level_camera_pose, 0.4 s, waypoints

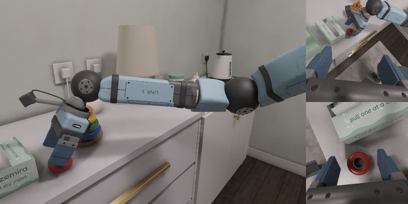R -233 274 411, -45 84 -30, -55 0 83, 77. L -230 31 164, 6 57 82, 99 -12 1, 94. Camera 1195, 0 34 94, 100 0 0
R442569353455584470445500583077 L442508291506557582599488501094

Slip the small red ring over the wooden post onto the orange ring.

R442575352455584470445500583053
